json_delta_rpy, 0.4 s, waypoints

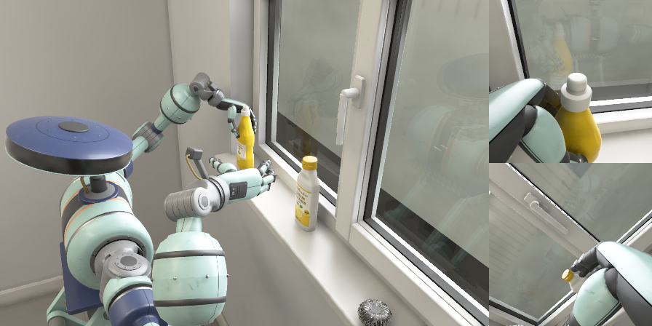R 327 -240 1397, 31 94 -16, 93 -33 -13, 96, tips 15 -12 123, 21 106 124, 4 106 125, -13 107 122. L 553 248 1225, 7 -55 -83, -99 -13 0, 44, tips 15 -16 124, 21 -74 126, 3 -76 125, -13 -75 122. Camera 2 -1002 1849, 35 80 -48, 92 -40 0

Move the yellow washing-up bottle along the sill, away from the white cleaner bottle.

{"right": {"position": {"x": -0.5, "y": -0.5, "z": 0.0}, "rotation": {"roll": 0.1, "pitch": -0.1, "yaw": 0.0}}, "left": {"position": {"x": -0.6, "y": 2.5, "z": -16.2}, "rotation": {"roll": 0.1, "pitch": 0.0, "yaw": 0.1}, "grip": 0.30, "thumb": {"thumb_x": 1.4, "thumb_y": -24.8, "thumb_z": -5.7}, "index": {"index_x": -0.2, "index_y": 14.6, "index_z": -2.9}, "middle": {"middle_x": 0.4, "middle_y": 8.0, "middle_z": -1.9}, "ring": {"ring_x": 0.4, "ring_y": 3.4, "ring_z": -0.6}}}
